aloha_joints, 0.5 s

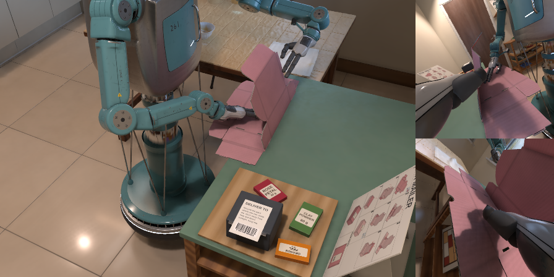R joints 19 33 -61 108 9 -40 25, 366 -45 765, 13 12 -98, 71 68 18, 46, tips 56 91 68, 27 146 93, 5 158 96. L joints 40 36 -28 66 97 -93 -73, 442 247 872, -27 -26 -93, -12 96 -24, 41, tips 56 -91 68, 27 -145 96, 8 -150 106. Torso joints 344. Base. Camera 832 -1138 1780, -36 66 -66, 89 46 -2
[0.700, 0.630, -0.484, 1.145, 1.696, -1.619, -1.269, 0.43, 0.056, -0.091, 0.068, 0.027, -0.145, 0.096, 0.008, -0.150, 0.106, 0.324, 0.574, -1.059, 1.884, 0.148, -0.706, 0.441, 0.48, 0.056, 0.091, 0.068, 0.027, 0.146, 0.093, 0.005, 0.158, 0.096, 0.344, 0.000, 0.000, 0.000]

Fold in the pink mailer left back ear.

[0.801, 0.571, -0.455, 1.033, 1.595, -1.465, -1.445, 0.48, 0.056, -0.091, 0.068, 0.028, -0.149, 0.089, 0.005, -0.156, 0.100, 0.348, 0.564, -1.073, 1.869, 0.182, -0.749, 0.431, 0.32, 0.056, 0.091, 0.068, 0.027, 0.138, 0.103, 0.001, 0.160, 0.093, 0.344, 0.000, 0.000, 0.000]
